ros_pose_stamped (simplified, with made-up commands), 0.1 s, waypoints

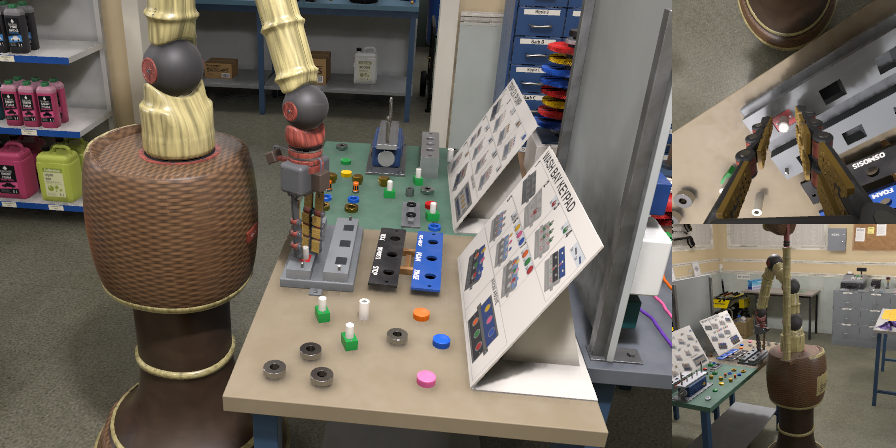R 388 -186 889, 0 0 -100, 35 94 0, 30. Base. Camera 736 -1305 1498, -22 87 -43, 97 26 2
pose: {position: {x: 0.3879, y: -0.1863, z: 0.8894}, orientation: {x: -0.180, y: -0.984, z: 0.000, w: 0.002}}
gripper: {position: 0.0298}
base: {forward: 0.0000, left: 0.0000, turn_left: 0.000}

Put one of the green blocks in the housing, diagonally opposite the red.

pose: {position: {x: 0.3942, y: -0.1983, z: 0.9178}, orientation: {x: -0.180, y: -0.984, z: 0.000, w: 0.002}}
base: {forward: 0.0007, left: 0.0000, turn_left: 0.000}
